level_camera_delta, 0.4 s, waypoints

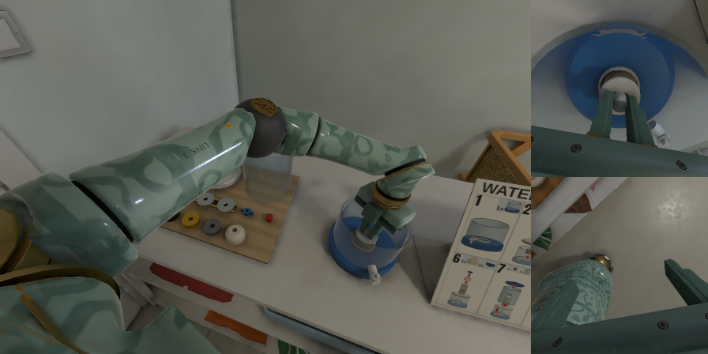R 437 599 -140, 0 100 0, 72 0 -69, 110. L 262 471 315, 0 100 1, 48 1 -88, 17. Base. Head 36 42. Camera 1336, 0 67 74, 100 0 0

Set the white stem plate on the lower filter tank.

R500500500 L500499499500500500528 B500500500 E500500
